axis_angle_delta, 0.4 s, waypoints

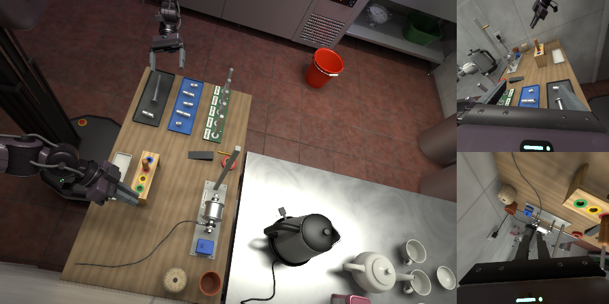R 417 -438 220, 77 -20 -61, -12 88 -45, 15. L 430 92 183, 12 -94 -33, -90 4 -43, 110. Base. Camera 532 -642 1005, 17 44 -88, 98 5 21

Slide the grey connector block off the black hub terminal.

right position: 5.5 -1.2 -2.0; rotation: -0.71 0.24 0.67 47.6
left position: 0.0 0.0 0.0; rotation: -0.88 -0.38 -0.27 0.1
base: 0.0 0.0 0.0
